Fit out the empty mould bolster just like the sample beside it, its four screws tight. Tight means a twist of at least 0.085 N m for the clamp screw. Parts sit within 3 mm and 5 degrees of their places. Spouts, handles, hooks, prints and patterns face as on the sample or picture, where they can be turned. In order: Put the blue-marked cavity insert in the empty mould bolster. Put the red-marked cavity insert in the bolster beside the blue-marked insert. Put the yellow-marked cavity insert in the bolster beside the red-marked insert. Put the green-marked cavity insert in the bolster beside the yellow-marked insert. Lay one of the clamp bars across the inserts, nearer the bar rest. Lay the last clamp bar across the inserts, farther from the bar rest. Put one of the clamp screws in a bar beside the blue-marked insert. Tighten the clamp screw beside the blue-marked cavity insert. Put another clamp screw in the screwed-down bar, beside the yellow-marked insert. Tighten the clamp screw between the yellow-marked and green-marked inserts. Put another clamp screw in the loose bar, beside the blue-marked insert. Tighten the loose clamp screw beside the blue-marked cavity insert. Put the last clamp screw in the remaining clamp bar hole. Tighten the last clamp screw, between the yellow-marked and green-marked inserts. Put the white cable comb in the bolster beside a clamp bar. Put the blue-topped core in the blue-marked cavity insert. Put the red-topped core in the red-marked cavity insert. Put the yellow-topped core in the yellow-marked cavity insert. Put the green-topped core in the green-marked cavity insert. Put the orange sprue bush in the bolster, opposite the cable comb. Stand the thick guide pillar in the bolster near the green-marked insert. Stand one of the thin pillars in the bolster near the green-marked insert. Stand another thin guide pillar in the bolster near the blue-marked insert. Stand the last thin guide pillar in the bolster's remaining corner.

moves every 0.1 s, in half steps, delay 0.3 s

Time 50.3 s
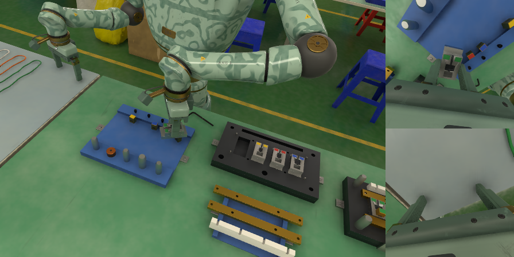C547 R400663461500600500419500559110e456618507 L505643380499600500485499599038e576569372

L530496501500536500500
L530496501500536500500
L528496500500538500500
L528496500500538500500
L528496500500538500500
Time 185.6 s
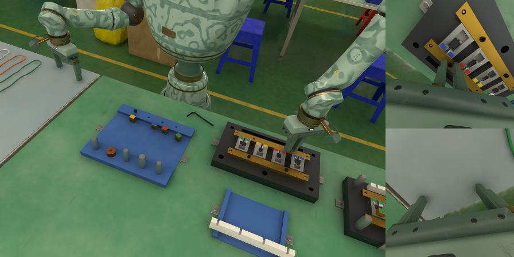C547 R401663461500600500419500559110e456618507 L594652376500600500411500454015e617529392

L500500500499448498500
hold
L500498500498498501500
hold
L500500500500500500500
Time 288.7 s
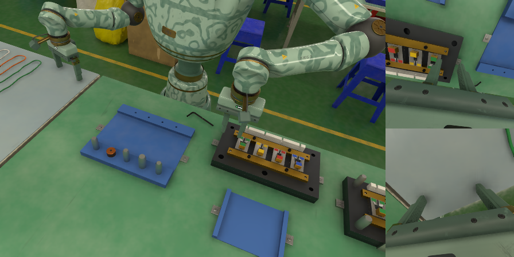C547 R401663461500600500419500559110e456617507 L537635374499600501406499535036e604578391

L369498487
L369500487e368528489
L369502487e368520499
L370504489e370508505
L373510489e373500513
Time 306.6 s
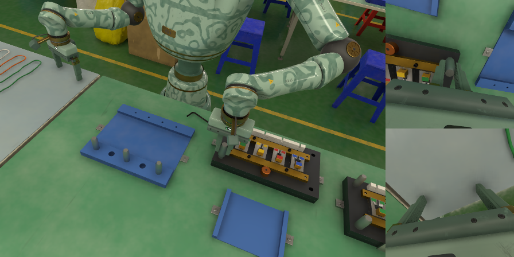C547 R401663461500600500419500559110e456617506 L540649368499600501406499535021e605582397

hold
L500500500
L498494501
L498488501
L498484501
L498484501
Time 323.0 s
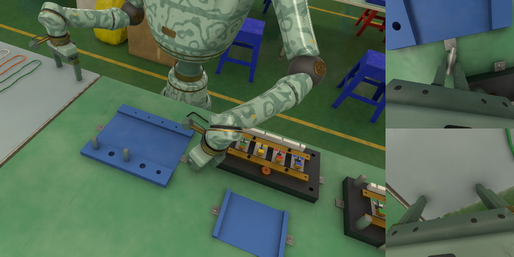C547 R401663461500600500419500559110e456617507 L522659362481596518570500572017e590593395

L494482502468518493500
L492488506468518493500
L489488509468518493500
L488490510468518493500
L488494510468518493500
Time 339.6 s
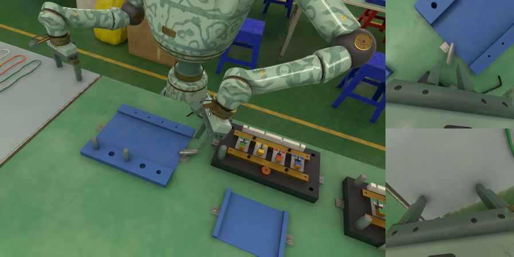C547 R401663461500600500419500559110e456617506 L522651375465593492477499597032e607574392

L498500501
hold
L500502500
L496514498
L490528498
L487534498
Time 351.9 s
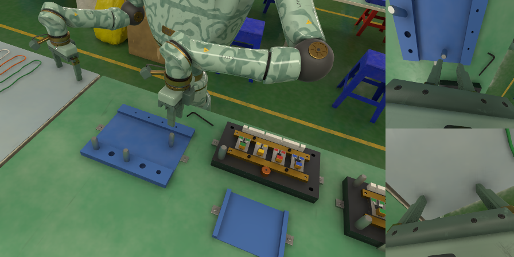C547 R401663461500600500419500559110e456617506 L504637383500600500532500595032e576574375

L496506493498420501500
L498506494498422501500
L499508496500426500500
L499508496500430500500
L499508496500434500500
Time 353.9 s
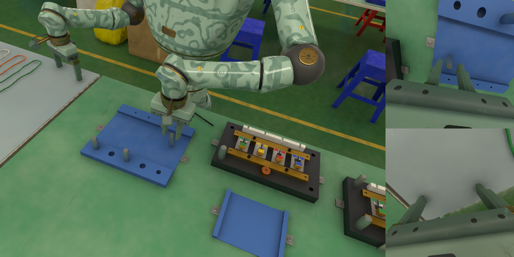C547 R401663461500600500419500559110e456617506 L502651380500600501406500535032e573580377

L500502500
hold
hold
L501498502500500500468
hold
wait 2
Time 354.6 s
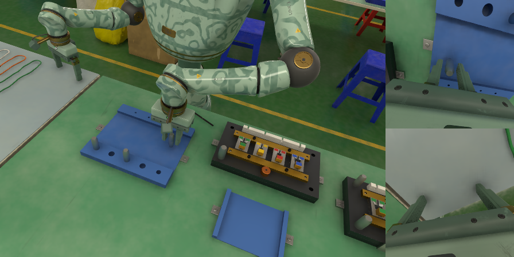C547 R401663461500600500419500559110e456617506 L502655379500600501406500535032e573581378

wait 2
L501480502
L508460504
L530444511
L555440522
L577452529
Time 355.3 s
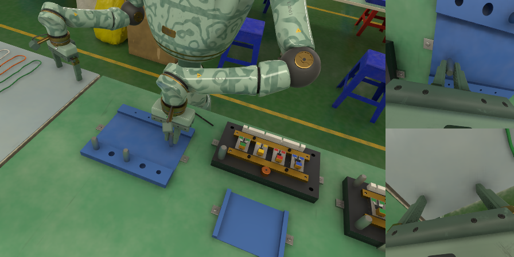C547 R401663461500600500419500559110e456617506 L503652380500600501407500536017e574579377

L592470535
L599486540
L600494541
L602500540
L598504538
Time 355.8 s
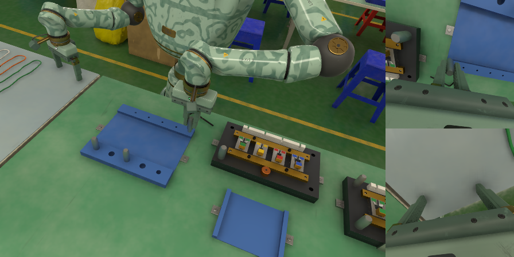C547 R401663461500600500419500559110e456617506 L521640387499600500406499535017e594568380

L586508534
L574512529
L551518520
L527522511
L511518504
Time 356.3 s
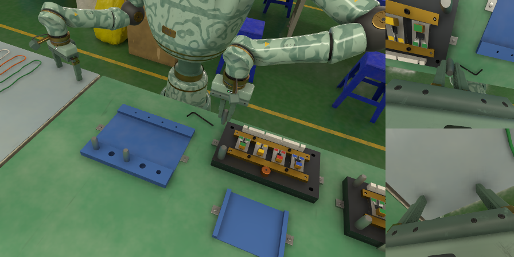C547 R401663461500600500419500559110e456617506 L546642396500600500406499535017e613555389

L504510502
hold
L500500500
hold
hold
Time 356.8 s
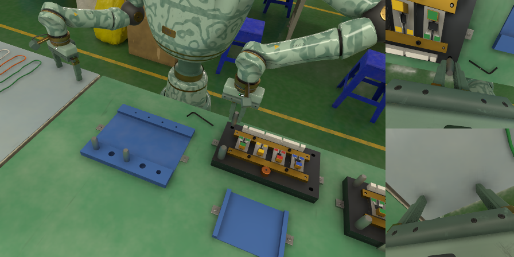C547 R401663461500600500419500559110e456617506 L552646399500600501406500535017e614554390

L500504500
L498508501
L500508500
L500508500
L500508500
L501506502
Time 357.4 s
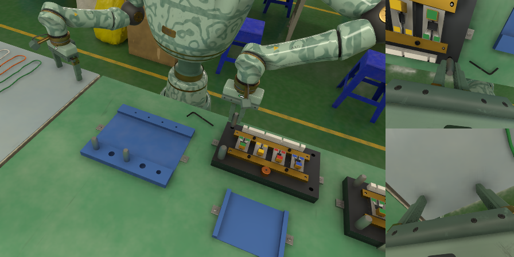C547 R401663461500600500419500559110e456617506 L552647399500600501406500535017e613555390

L501508502
L500510500
L500508500
hold
hold
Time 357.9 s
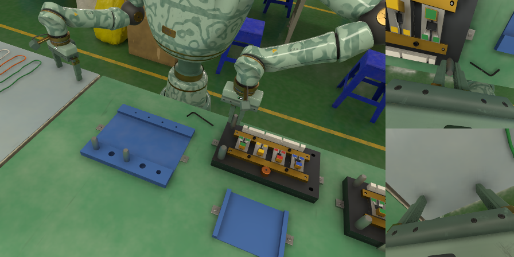C547 R401663461500600500419500559110e456617506 L552649399500600501406500535017e613556389

L500510500
L500514500
L500516500
L500518500
L500520500
L500522500
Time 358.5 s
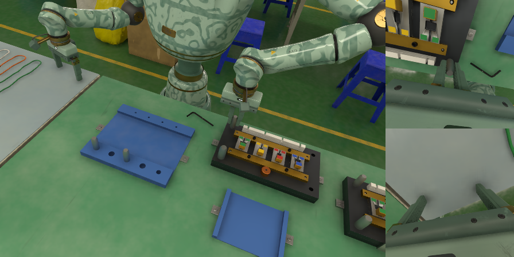C547 R401663461500600500419500559110e456617506 L552650399500600500406500535017e613557389

hold
hold
L500510500
L500504500
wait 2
L500508500
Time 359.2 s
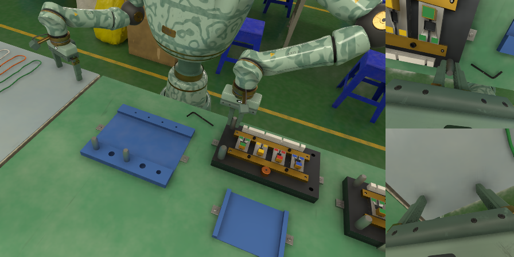C547 R401663461500600500419500559110e456617506 L552652399500600500406500535017e612558389

L500512500
L500516500
L500520500
hold
hold
L500512500
L500504500
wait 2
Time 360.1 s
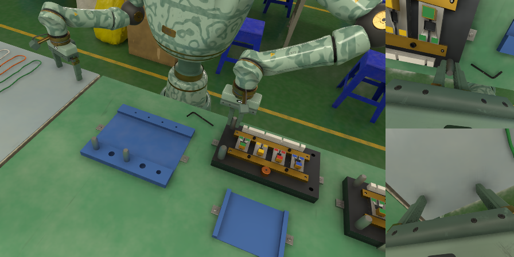C547 R401663461500600500419500559110e456617506 L552652399500600500406500535017e612558389

L500502500
hold
L500500500
hold
hold
hold
L500500500500500500515
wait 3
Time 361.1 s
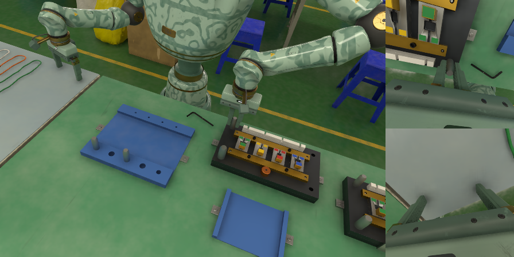C547 R401663461500600500419500559110e456617506 L552652399500600501406500535017e613558389

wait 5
L500490500
L500476500
L500466500
L500462500
L498450501
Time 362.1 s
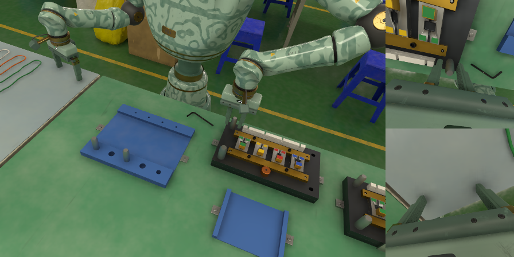C547 R401663461500600500419500559110e456617506 L552650399500600501406500535032e613556390

L493436498
L462442483
L424458465
L398476453
L388490448
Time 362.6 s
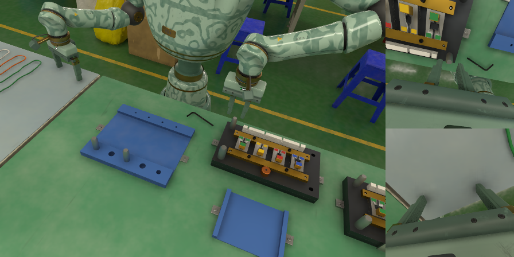C547 R401663461500600500419500559110e456617506 L550637398500600500406500535032e614551389

L387496449
L388498451
L389500449
L388500448
L388500448
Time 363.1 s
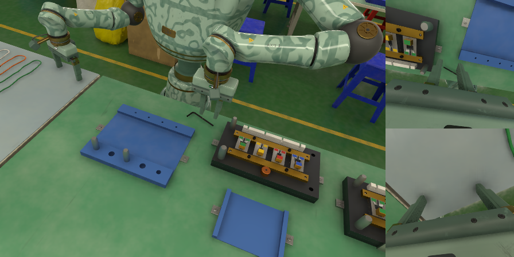C547 R401663461500600500419500559110e456617506 L522632385500600501407500535032e591568378

L388500448
L393504451
L398508453498500504500
L410518458
L430526467
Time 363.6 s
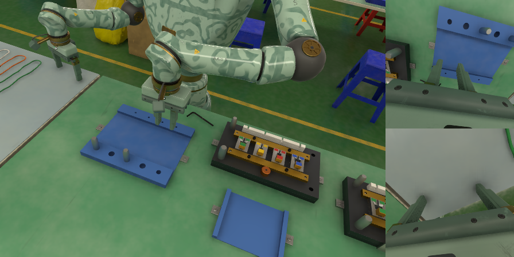C547 R401663461500600500419500559110e456617506 L492632371501600501407500536032e561574373

L454530476
L474532485
L492526494
L500516497
L502508499
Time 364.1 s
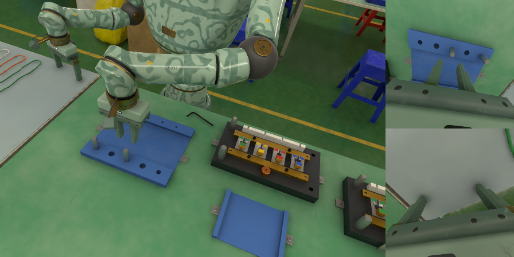C547 R400663461500600500419500559110e456617506 L472638363500600501407499536032e543577376

hold
hold
hold
L501520502
L501540502
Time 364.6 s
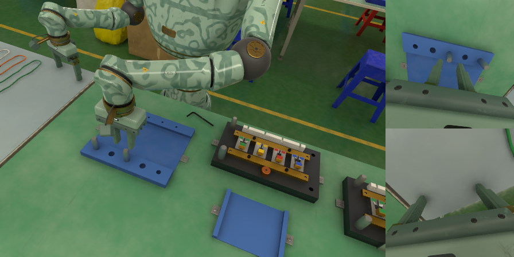C547 R400663461500600500419500559110e456617506 L471641362499600501407499536032e543578377

L501552502
L502552499
L502542499
L500524500
L501510502
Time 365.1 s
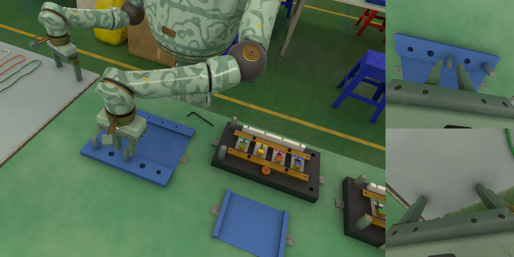C547 R400663461500600500419500559110e456617506 L472651362499600501407499536032e541582380

hold
L500500500
hold
L500498500500500500468
hold
hold
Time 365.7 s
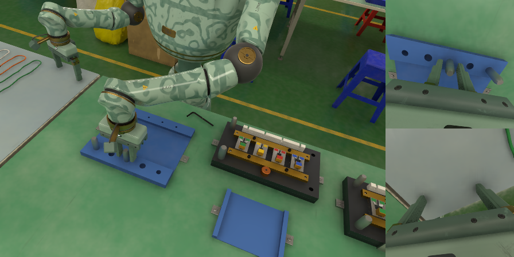C547 R401663461500600500419500559110e456617506 L472655362499600501407499536032e541583381

hold
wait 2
L500484500
L500466500
L501444502
L508432501
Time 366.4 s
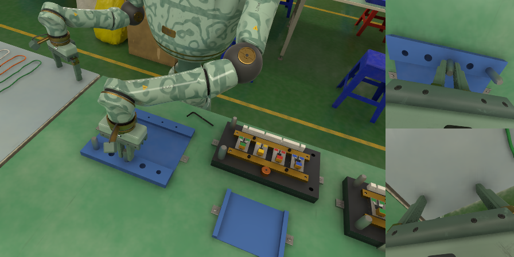C547 R401663461500600500419500559110e456617506 L472654362499600501407499536017e541583380

L541438496
L578454490
L599472487502500499500
L607486488
L609496487
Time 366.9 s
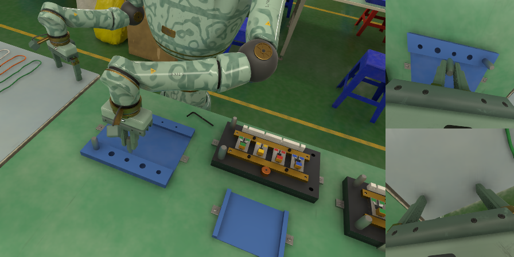C547 R400663461500600500419500559110e456617506 L480639361499600500407499536017e552577375

L607498488
L607500488
L609500487
L609500487
L606498486
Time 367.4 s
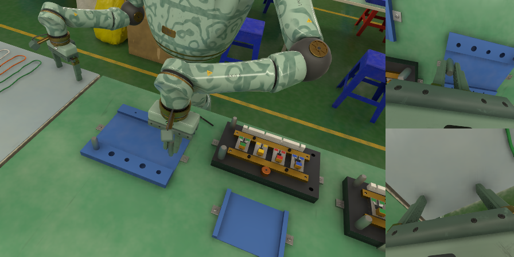C547 R400663461500600500419500559110e456617506 L508637357499600500407499536017e579572375

L605498488
L606498486
L606498486
L606498486
L606498486
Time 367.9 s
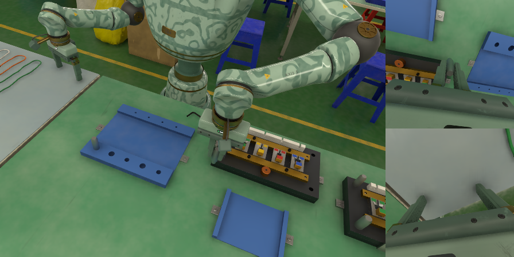C547 R401663461500600500419500559110e456617506 L537637353499600501407499536017e602562382

L605498488
L605498488
L606498486
L606498486
L606500486
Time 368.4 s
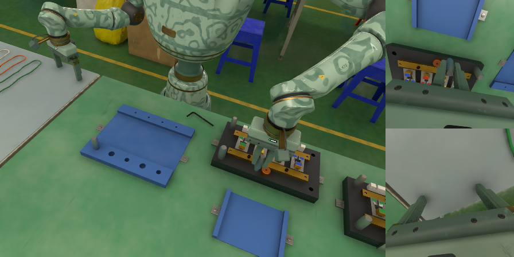C547 R401663461500600500419500559110e456617506 L566638349499600501407499535017e615547390

L603508489
L596514487
L580524490
L557532494
L531532497
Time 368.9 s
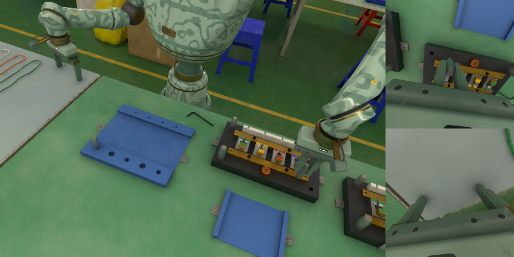C547 R401663461500600500419500559110e456617506 L594639345499600501406498535017e620537395

L512524498
L504514502
hold
hold
hold
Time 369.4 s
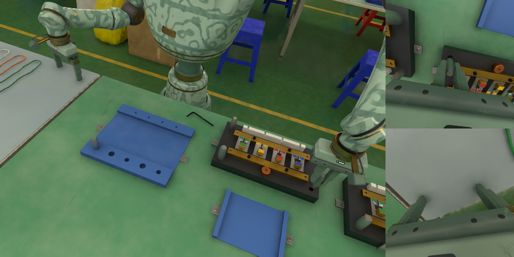C547 R401663461500600500419500559110e456617506 L602647344499600501406499535017e619541394

hold
L497502500
L497508497
L499508498
L500504500
L500504500
L500506500
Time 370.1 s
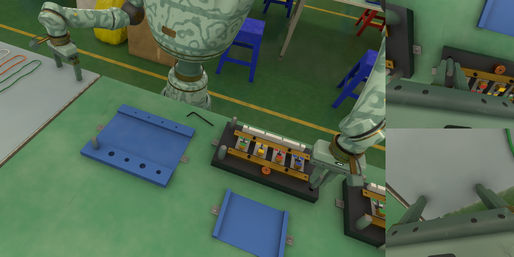C547 R401663461500600500419500559110e456617506 L602648344499600501406499535017e619542393

L500508503
L500508503
hold
hold
L501510502
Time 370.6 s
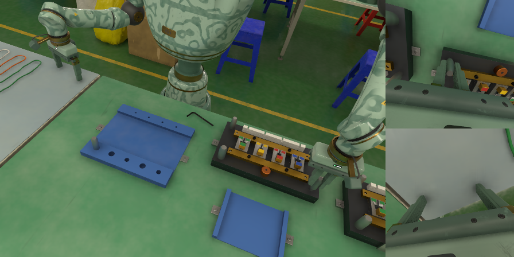C547 R401663461500600500419500559110e456617506 L602650344499600500406499535017e618543393

L501516502
L500518503
L500520503
L501524502
L501526502
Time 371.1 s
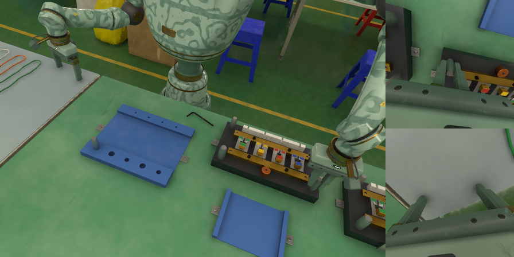C547 R400663461500600500419500559110e456617506 L602650344499600500406499535017e618544393

L500524503
hold
L500510503
L500504503
L500502503
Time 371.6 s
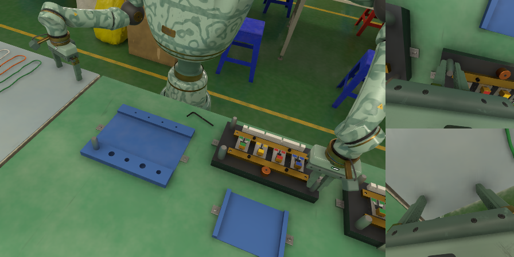C547 R400663461500600500419500559110e456617506 L602652344499600500406499535017e618545392

hold
hold
L500502503500500500515
hold
hold
hold
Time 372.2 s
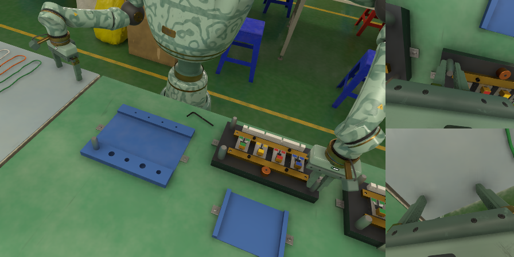C547 R401663461500600500419500559110e456617506 L602652344499600500406499535019e618545392

hold
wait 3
L500490500
L500476500
L500466500
L500460500
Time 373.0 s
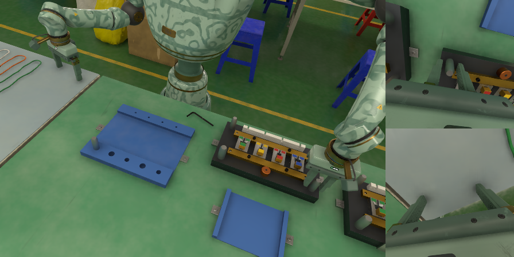C547 R401663461500600500419500559110e456617506 L602652344499600500406499535032e618544392

L498450501
L494436502
L465436506
L421452514
L388472519
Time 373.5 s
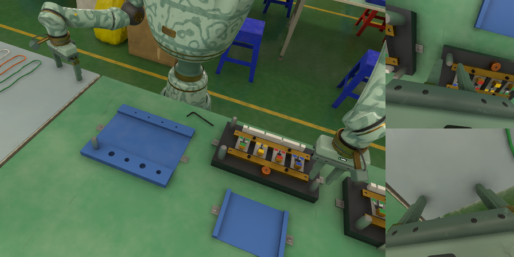C547 R401663461500600500419500559110e456617506 L602639344499600500406499535032e620535395

L376488521
L376496521
L376500521
L375500522
L375500522e453574463
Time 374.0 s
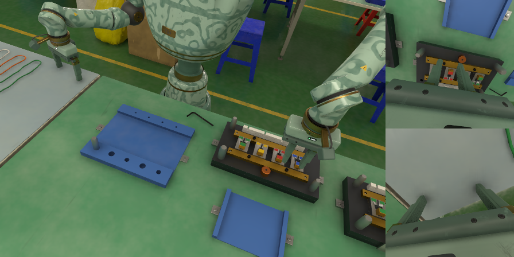C547 R401663461500600500419500559110e456617506 L574632349499600500407499535032e618539393

L375500522e444570461
L372500522e428570458
L375502522
L375500522
L376500523
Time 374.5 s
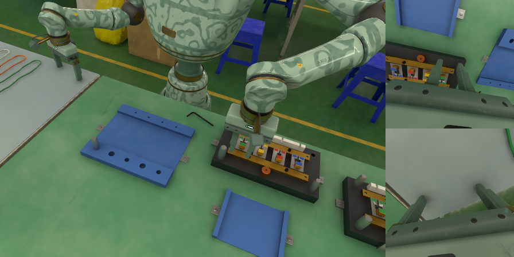C547 R401663461500600500419500559110e456617506 L540632355499600500407499536032e605559383

L375500522
L375500522
L375500522
L375500522
L376500523
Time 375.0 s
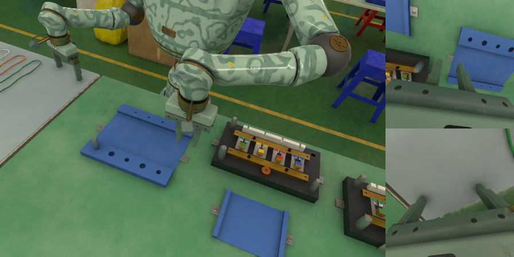C547 R401663461500600500419500559110e456617506 L506632361500600500407500536032e577572374

L377500522
L376500521
L379504521
L386512520
L405522517
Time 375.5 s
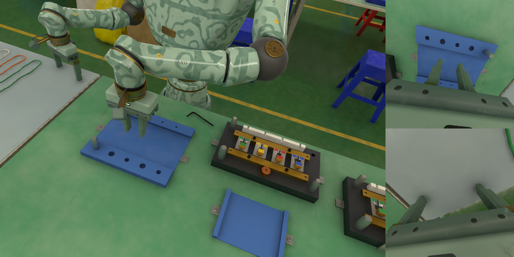C547 R401663461500600500419500559110e456617506 L472632367500600501407500536032e544576375

L431532511
L455534506
L481532503
L497522500
L502510499
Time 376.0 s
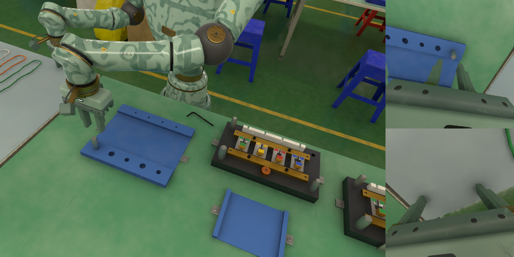C547 R400663461500600500419500559110e456617506 L449638371500600501407500536032e520575385

hold
hold
hold
L500520500
L500542500
L501552502
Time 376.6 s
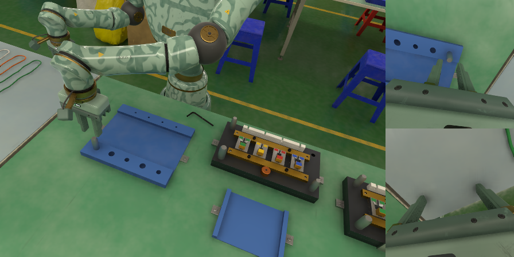C547 R400663461500600500419500559110e456617506 L448641371499600500407499536032e519576386

L501550502
L503540500500500500500
L500526500
L500512500
hold
